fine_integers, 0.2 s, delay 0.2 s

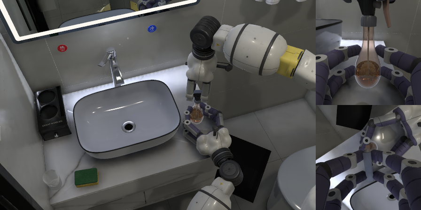R 910 -108 901, -1 0 -100, -83 55 0, 9, tips 29 -19 234, 29 16 234, -29 22 234, -29 -15 234. L 907 -107 754, 100 0 -8, 0 -100 0, 30, tips 30 27 233, 29 -29 233, -29 -42 234, -29 41 232. Camera 144 326 2032, 55 -18 -81, -34 -94 -3
90991,-10798,90119,14804,-27634,-14,903,2873,-1905,23405,2948,1558,23413,-2948,2217,23400,-2948,-1498,23398,90749,-10721,75443,-23092,-1,-21285,3028,3019,2710,23289,2948,-2878,23274,-2948,-4213,23432,-2948,4100,23201

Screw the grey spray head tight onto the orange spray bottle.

91131,-10859,90071,15237,-27476,49,1883,2864,-2592,23428,2948,2016,23358,-2948,2904,23432,-2948,-1950,23345,90526,-10875,75350,-23037,-159,-21163,4043,3035,3237,23238,2948,-3547,23265,-2948,-4901,23499,-2948,4546,23145
